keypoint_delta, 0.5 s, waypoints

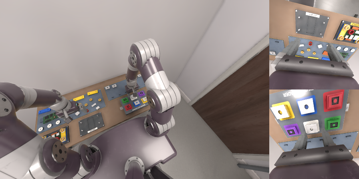R -22 675 396, 0 100 0, -90 0 -44, 50. L -366 579 188, 0 100 0, -90 0 -43, 94. Base. Camera 744, 0 84 55, 100 0 0

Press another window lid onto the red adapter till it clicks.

R340520613500500501501499498 L499500500 B500500500
